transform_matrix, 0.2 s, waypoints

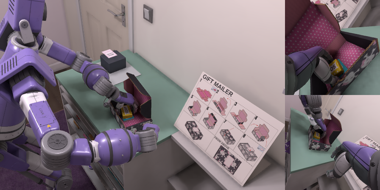R 464 -383 908, 11 17 -98, 52 83 20, 46, tips 15 16 124, 21 78 125, 4 77 126, -13 77 122. L 462 -102 836, 2 17 -98, -99 13 0, 56, tips 15 -11 125, 21 -83 125, 4 -82 125, -12 -82 121. Base. Camera 152 -1115 1817, 28 72 -64, 93 -36 1
right matrix: -0.845 0.524 0.106 0.464 0.535 0.827 0.174 -0.383 0.004 0.204 -0.979 0.908; gripper: 0.046; thumb: 0.015 0.016 0.124; index: 0.021 0.078 0.125; middle: 0.004 0.077 0.126; ring: -0.013 0.077 0.122
left matrix: -0.127 -0.992 0.022 0.462 -0.977 0.129 0.172 -0.102 -0.174 0.000 -0.985 0.836; gripper: 0.056; thumb: 0.015 -0.011 0.125; index: 0.021 -0.083 0.125; middle: 0.004 -0.082 0.125; ring: -0.012 -0.082 0.121
base: 0.000 0.000 0.000

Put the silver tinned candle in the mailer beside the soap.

right index: 0.021 0.077 0.126; middle: 0.004 0.078 0.126
left matrix: -0.135 -0.990 0.025 0.464 -0.976 0.138 0.171 -0.103 -0.173 -0.001 -0.985 0.869; ring: -0.012 -0.083 0.121
